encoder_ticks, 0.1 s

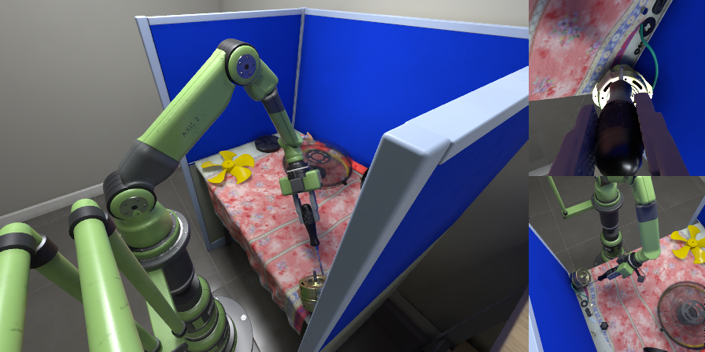R joints 0 47 105 -72 66 168, 373 -155 139, -17 -67 -72, 63 -63 44, 31. Camera 47 -410 645, 42 63 -65, 83 -56 0
2043,2584,3238,1234,2800,3962,31

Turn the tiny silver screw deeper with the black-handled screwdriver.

2039,2583,3211,1261,2829,3858,0
